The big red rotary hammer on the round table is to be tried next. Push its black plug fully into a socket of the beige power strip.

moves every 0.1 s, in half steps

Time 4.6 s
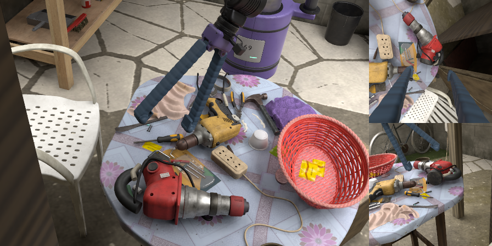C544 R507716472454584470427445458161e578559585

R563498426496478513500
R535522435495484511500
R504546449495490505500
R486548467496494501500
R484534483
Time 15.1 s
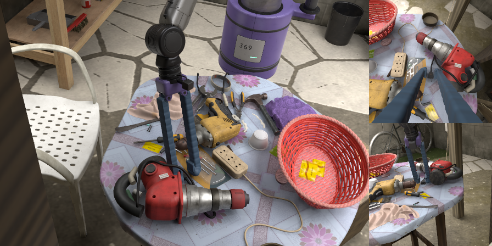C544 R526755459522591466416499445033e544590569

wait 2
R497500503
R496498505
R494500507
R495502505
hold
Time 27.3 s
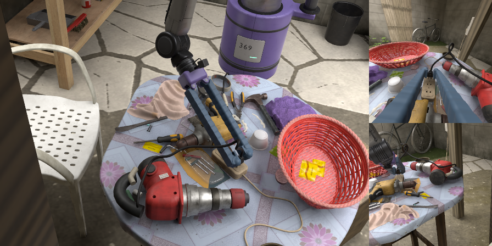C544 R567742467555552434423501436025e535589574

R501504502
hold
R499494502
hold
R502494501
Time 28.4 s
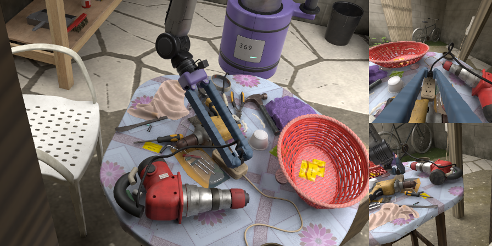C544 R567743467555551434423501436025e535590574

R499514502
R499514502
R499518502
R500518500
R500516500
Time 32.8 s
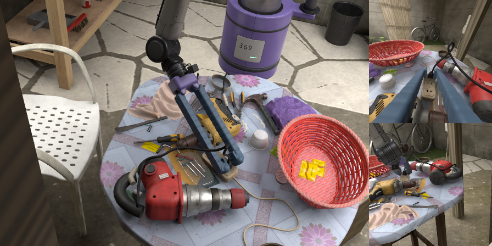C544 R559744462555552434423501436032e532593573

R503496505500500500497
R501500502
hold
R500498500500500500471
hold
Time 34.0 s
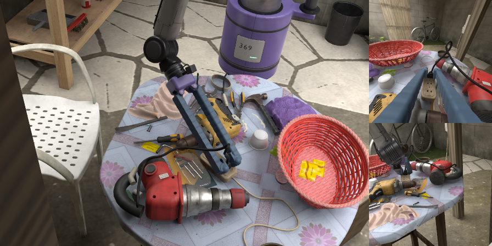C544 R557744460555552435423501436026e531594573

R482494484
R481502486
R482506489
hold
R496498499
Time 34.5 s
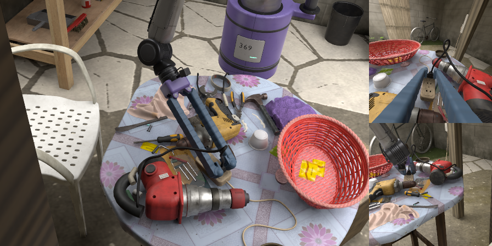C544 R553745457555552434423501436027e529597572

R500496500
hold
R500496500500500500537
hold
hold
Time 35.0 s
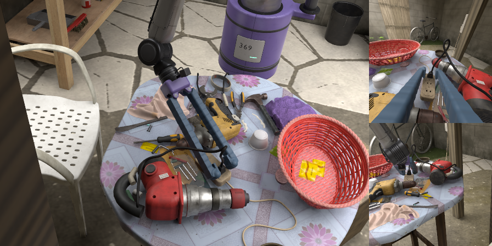C544 R553745457555552434423501436058e529597572

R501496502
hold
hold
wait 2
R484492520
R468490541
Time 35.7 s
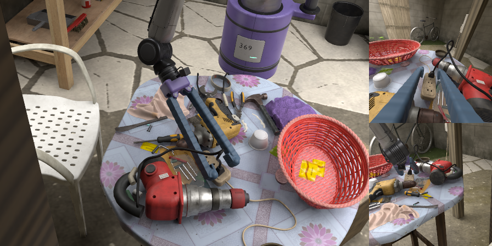C544 R552744459555552434423501436064e529596574

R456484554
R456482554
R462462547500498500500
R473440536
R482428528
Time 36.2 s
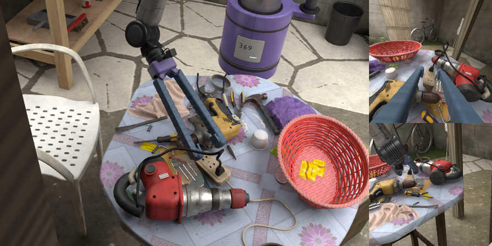C544 R541736471554551434423500437064e523589584

R481426524
R481426522
R483428522
R486438519
R490454514
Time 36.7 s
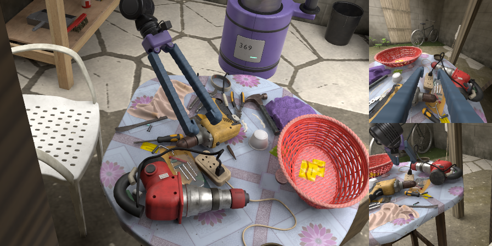C544 R536717478554552434423500437064e526577595

R496476507
hold
hold
hold
hold
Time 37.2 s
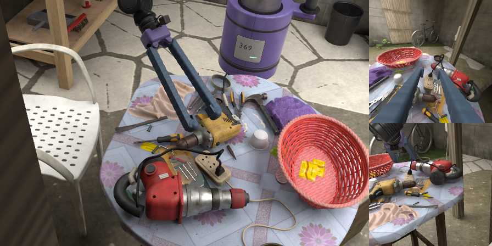C544 R536714478555552435423501436064e527575596

hold
hold
hold
hold
hold
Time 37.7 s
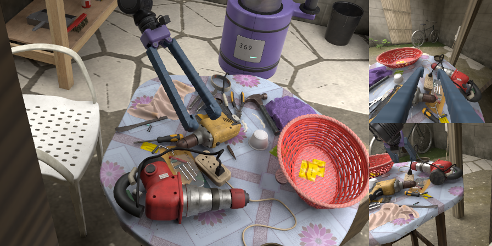C544 R536715478555552435423501436064e527575596

hold
hold
hold
hold
hold
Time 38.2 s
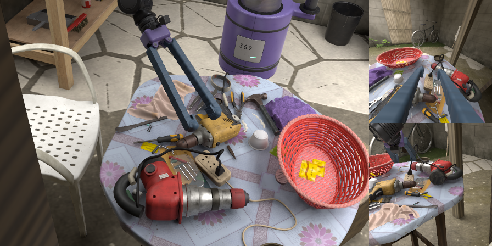C544 R536715478555552435423501436064e527575596

done
